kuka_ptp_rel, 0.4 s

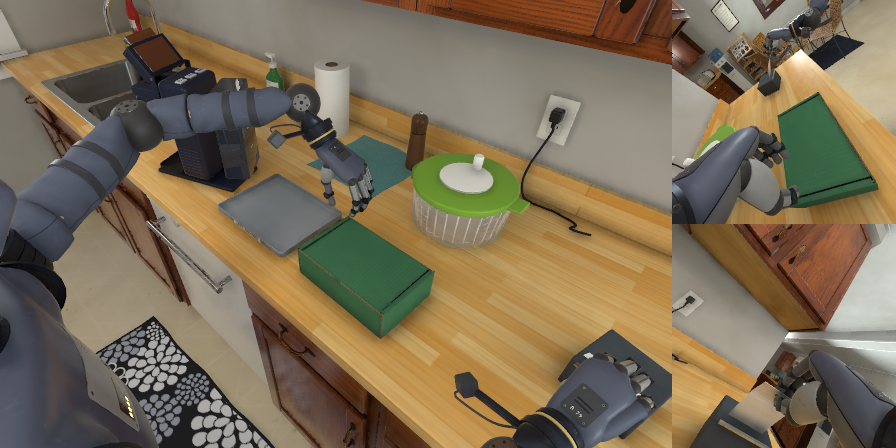R joints 97 75 -117 111 -28 -53 119, 638 -407 161, 83 -16 -53, 52 -10 85, 0, tips 15 39 124, 21 51 125, 4 52 125, -13 53 121, -27 49 110. L joints 101 34 -97 70 125 -65 -46, 622 121 155, 0 0 -100, -24 97 0, 40, tips 15 -20 124, 21 -75 125, 4 -75 125, -13 -75 122, -27 -77 109. Torso joints 687. Base. Camera 176 -376 685, 49 57 -66, 75 -66 -1

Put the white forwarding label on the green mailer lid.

R: PTP_REL {A1 0.76, A2 1.09, A3 0.68, A4 1.40, A5 1.30, A6 0.34, A7 -1.77}
R: GRIP(0.3)
L: PTP_REL {A1 0.06, A2 0.11, A3 -0.01, A4 0.23, A5 -0.04, A6 0.06, A7 0.11}
